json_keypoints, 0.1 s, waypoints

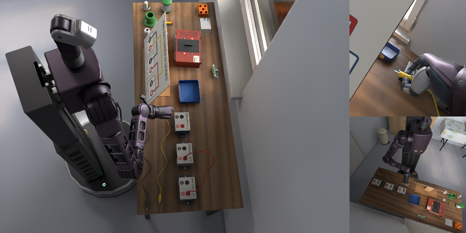R 366 -102 74, 26 12 -96, 93 -32 21, 2, tips 15 27 90, 16 45 92, 6 38 52, -8 36 47, -18 35 42. Base. Camera 57 -622 1503, 22 31 -92, 90 -43 7
{"arm": {"points": [335.1, -117.0, 188.8, 355.5, -98.5, 71.5, 375.9, -105.5, 76.0], "thumb": [15.4, 26.7, 90.2], "index": [15.8, 44.6, 91.8], "middle": [5.7, 37.9, 52.0], "ring": [-8.5, 35.6, 47.0], "little": [-18.2, 34.7, 42.2]}, "base": [0.0, 0.0, 0.000]}

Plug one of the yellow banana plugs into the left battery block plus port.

{"arm": {"points": [347.5, -110.5, 209.0, 369.8, -118.1, 90.9, 389.2, -121.0, 96.6], "thumb": [16.4, 41.7, 82.2], "index": [18.8, 29.6, 81.8], "middle": [5.7, 37.9, 53.0], "ring": [-7.9, 34.7, 47.0], "little": [-17.6, 33.9, 42.8]}, "base": [-0.3, 0.1, 0.000]}
